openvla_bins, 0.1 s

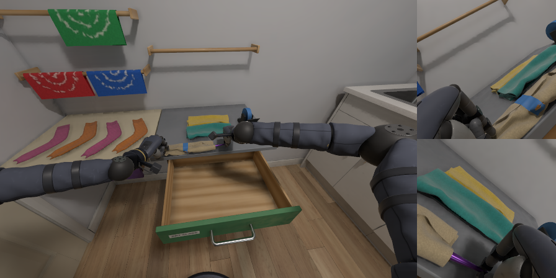R 84 23 664, -3 63 78, -12 -77 62, 0, tips 15 40 125, 17 50 125, 6 45 63, -10 43 56, -22 42 51. L -186 44 618, 23 28 93, -18 95 -25, 0, tips 21 -44 81, 17 -48 125, 7 -43 75, -10 -40 66, -22 -39 60. Base. Head 0 39. Camera 1257, 0 -78 -63

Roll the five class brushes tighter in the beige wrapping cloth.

128 128 128 128 128 128 0 128 128 128 128 128 128 128 128 128 128 128 128 128 128 128 129 130 129 128 128 128 0 128 128 128 128 128 128 128 128 128 128 128 128 128 128 128 128 128 128 128 128
